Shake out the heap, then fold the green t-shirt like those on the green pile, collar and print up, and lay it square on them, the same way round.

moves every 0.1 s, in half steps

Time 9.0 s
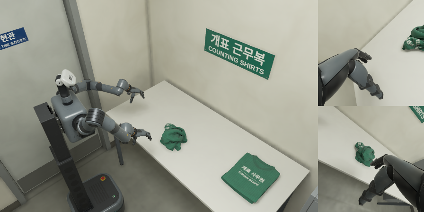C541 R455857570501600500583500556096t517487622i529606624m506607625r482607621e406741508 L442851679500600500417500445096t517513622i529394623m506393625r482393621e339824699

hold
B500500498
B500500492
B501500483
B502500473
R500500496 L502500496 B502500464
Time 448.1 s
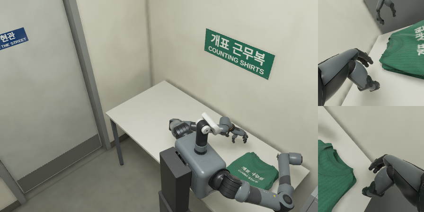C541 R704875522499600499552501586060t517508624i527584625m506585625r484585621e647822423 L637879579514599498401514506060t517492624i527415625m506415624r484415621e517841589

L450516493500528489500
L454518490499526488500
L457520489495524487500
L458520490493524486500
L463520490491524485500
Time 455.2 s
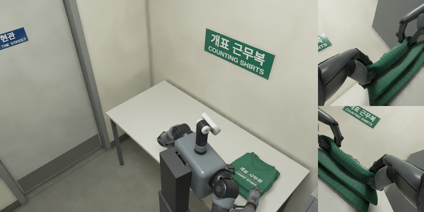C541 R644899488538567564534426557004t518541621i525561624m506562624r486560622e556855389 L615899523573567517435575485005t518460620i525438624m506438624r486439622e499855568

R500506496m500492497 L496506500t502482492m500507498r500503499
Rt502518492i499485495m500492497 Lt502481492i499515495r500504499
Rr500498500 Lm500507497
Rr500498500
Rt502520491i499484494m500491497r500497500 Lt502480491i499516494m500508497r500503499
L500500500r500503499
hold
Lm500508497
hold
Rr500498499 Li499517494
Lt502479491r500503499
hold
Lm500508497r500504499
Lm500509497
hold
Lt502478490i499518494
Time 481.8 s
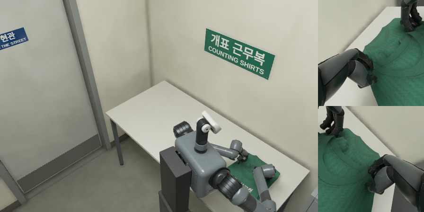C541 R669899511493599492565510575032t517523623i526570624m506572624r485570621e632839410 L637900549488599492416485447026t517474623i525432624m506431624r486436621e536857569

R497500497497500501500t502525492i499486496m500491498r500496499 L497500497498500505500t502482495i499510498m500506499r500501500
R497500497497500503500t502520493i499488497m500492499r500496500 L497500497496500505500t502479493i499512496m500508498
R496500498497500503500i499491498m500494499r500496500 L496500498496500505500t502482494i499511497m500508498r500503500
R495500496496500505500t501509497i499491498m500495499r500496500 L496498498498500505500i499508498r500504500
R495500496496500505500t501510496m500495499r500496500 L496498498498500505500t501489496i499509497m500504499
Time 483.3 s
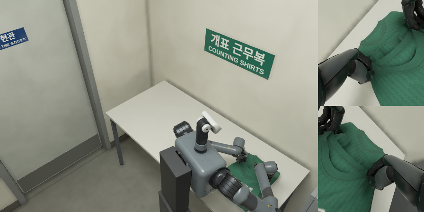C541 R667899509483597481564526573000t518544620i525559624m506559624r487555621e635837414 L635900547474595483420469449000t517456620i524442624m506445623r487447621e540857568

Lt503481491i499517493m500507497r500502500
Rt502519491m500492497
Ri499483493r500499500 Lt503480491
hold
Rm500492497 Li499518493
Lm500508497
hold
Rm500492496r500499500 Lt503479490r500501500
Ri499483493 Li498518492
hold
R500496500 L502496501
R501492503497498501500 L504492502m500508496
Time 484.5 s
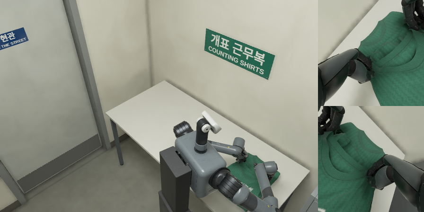C541 R667898509483597481564526573000t518544620i525559625m506558624r487553621e635837414 L635899547474595483420469449000t517457621i524443625m506445624r487450621e540857568

R505486504497498503500 L504486502499500502500
R505484504497500503500 L505484504498500504500
R506482505497500503500 L505482504498500504500
R505484504497498503500 L505484504
R505486504497498503500 L505486504499500502500
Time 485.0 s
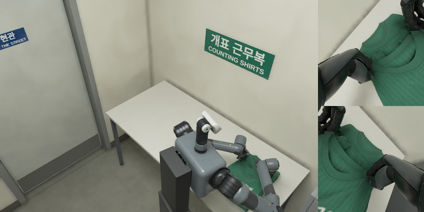C541 R669895510481595477562530572000t518544620i525559625m506558624r487553621e637836416 L636895548472594482420467450000t517457621i524443625m506445624r487450621e543856568

R503490503 L504492502
L502496501
hold
hold
hold
R500496500 L500496500
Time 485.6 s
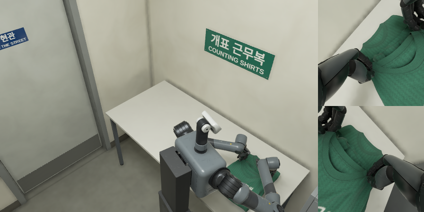C541 R669893510480595476562531572000t518544620i525559625m506558624r487553621e637835417 L637894548471594482420466450000t517457621i524443625m506445624r487450621e544856569

R502490501 L501490503
R505484502 L503484503501500498500
R505480504 L505480504
R506474505 L506476505503500499500
R506472505500502500500e512484503 L506472505503500499500
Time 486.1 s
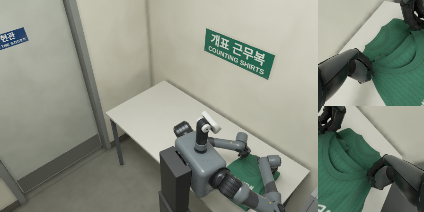C541 R670888511480595476562531572000t518544621i525559625m506558624r487553621e639834418 L638889549472595483420467449000t517457621i524443625m506445624r487450621e545855569

R506474505 L506472505501500498500
R505478504 L505476504501500498500
R505482504 L503482503501500498500
R503488503 L501488503
R501494503 L502494501
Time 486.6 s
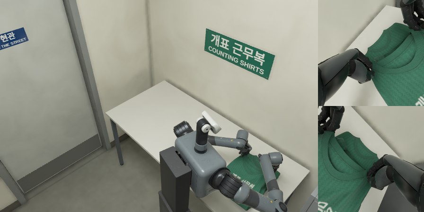C541 R671884512480595477563531572000t518544621i525559625m506558624r487553621e641831418 L639884550474595484420469449000t517457621i524443625m506445624r487450621e547854570

Le501494507
R500498500
hold
hold
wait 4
R500504500 L500504500
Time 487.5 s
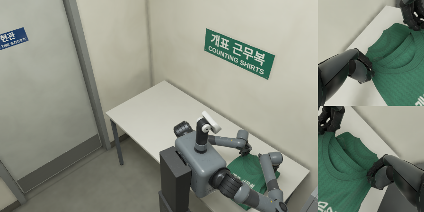C541 R671883512480595477563531572000t518544621i525559625m506558624r487553621e641831418 L639884550474595484420469449000t517457621i524443625m506445624r487450621e547853571

R500506500 L500510500
R501510503 L499518502501500498500
R501514503 L499524502
R501518503 L501530503
R504518502 L501532503
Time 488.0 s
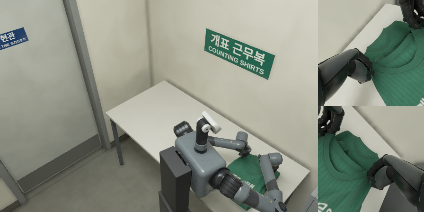C541 R671886513480595477562531572000t518544621i525559625m506558624r487553621e640832419 L639888551474595484419470449000t517457621i524443625m506445624r487450621e545854570

R504518502 L502534501501500498500
R504520502 L502534501
R501518503 L502530501
R501516503 L499526502501500498500
R501512503 L499520502
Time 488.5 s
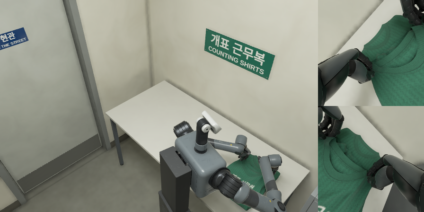C541 R672891513480595477562531572000t518544621i525559625m506558624r487553621e639833421 L640898551475596484419471449000t517457621i524443625m506445624r487450621e544855569

R500508500 L500514500t503479490
R500502500 L502508501t502486494i499514495m500505498r500498500
L504504502t500499500i500505498m500500499r499494500
L504500502502500496500t500511502i500496499m500493500r499492499
L504500502503502493500t500509502i500498499m500496500r499493500
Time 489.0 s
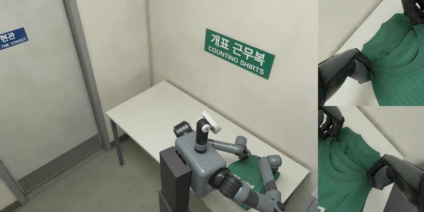C541 R672892513480595477562531572000t518544621i525559625m506558624r487553621e639834421 L640900551476596485419471449000t517458621i524442625m506445624r487446621e544856569

L503500503506502492500t500515502i501492500m500491501r499492500
L505500504506500492500t500507501i500496501m500496501
L505500502505500494500t500508501i501492501m500492501r499491500
L505500502503500493500t500502500i500498500m500498500r500496500
L505500504503500493500t500506500i501493500m500493500r499493500
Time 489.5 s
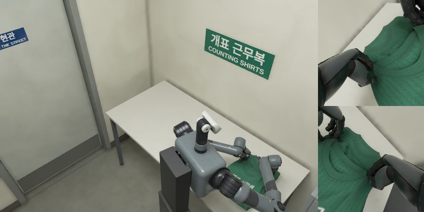C541 R672892514480595477562531572000t518544621i525559625m506558624r487553621e639834421 L642900552482598489417479448021t517472624i525434625m506435625r486435621e542856569

L503500503504500495500t500501500i500499500m500499500r500499500
L503500503504500495500t500506500i501494500m500494500r499494500
L504500502t500502500i500499500m500498500r500498500
L504500502502500496500t500505500i500495500m500495500r500495500
hold
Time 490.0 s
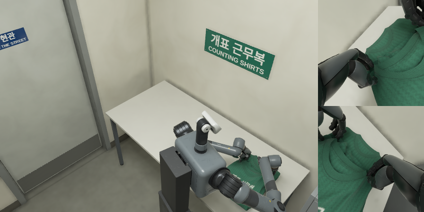C541 R672892514480595477563531572000t518544621i525559625m506558624r487553621e639834421 L643900553487599492416485448032t517478624i526429625m506429625r485428621e541856569

Lm500497500
hold
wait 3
L498492499501504498500t500501500i500499500r500499500
L496484498502510496500t500502500i500498500m500499500r500498500
L494476499503516493500
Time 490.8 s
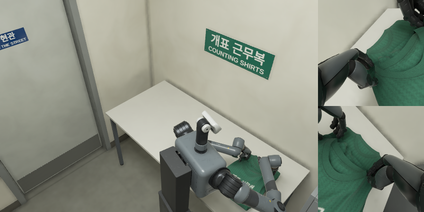C541 R673892514480595477562531572000t518544621i525559625m506558624r487553621e639834421 L643898553488599493414487451039t517481624i526425625m506426625r485425621e540856570

L492472499504520491500t500502500m500498500
L490476498502526490500
L490486498500530489500
L489494500500530489500
L488498501499530488500e464482527
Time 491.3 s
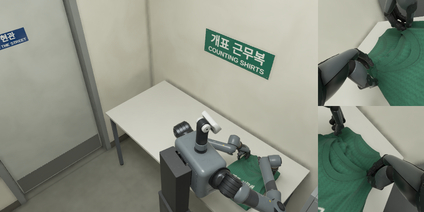C541 R672892514480595477562531572000t518544621i525559625m506558624r487553621e639834421 L641893553497600497404496472042t517482624i526424625m506424625r485424621e532853576

L488500501497530488500e463478529
L488502501497532488500
L488500501497532488500
L488500501497530488500
L488500501497530488500
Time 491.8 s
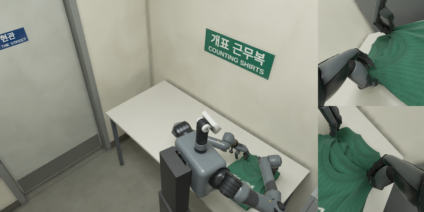C541 R672892514480595477562531572000t518544621i525559625m506558624r487553621e639834421 L638893553507600495400507501042t517482624i526424625m506424625r485424621e524847583

L488500503497530488500
L488502503497532488500
L488502501497532488500
L488502501497530488500
L488502503496530489500
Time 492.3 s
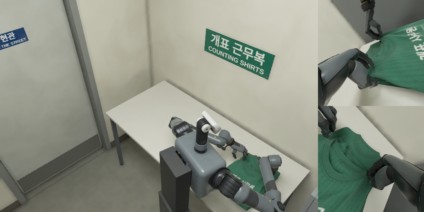C541 R672892514480595477563531572000t518544621i525559625m506558624r487553621e639834421 L635894553516598489406519530042t517482624i526424625m506424625r485424621e519837590

R500500500 L488502503496532489500
L489502504497532488500
L489504506499530488500
L490504507499528488500
L490504507498526490500
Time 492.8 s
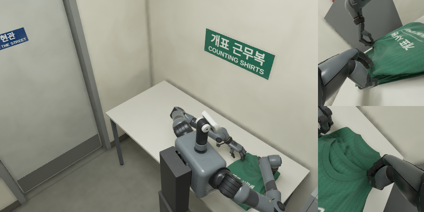C541 R672892514480595477563531572000t518544621i525559625m506558624r487553621e639834421 L632895554523596482421529554042t517482624i526424625m506424625r485424621e524821599

L491504505497524492500
L493502501498520495500
L495502498497514497500
hold
L498500499500502500500
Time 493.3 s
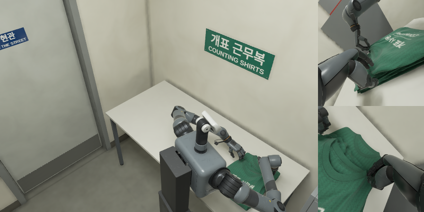C541 R672892514480595477562531572000t518544621i525559625m506558624r487553621e639834421 L631895554525594476432534564042t517482624i526424625m506424625r485424621e525821599

hold
hold
L501502498502500501500
L503504497503500503500m500501500
L507506494504502506500
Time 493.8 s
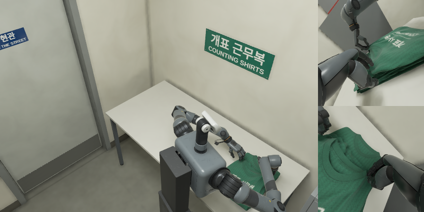C541 R672892514480595477563531572000t518544621i525559625m506558624r487553621e639834421 L631896554524594478432533565042t517482624i526424625m506424625r485424621e526821599

L510508493507502508500t500499500i500501500r500501500
L510512493509500509500
L509512495509500509500
L506512496509500509500t500499500i500501500m500501500e525492503
L504512495507500508500r500501500
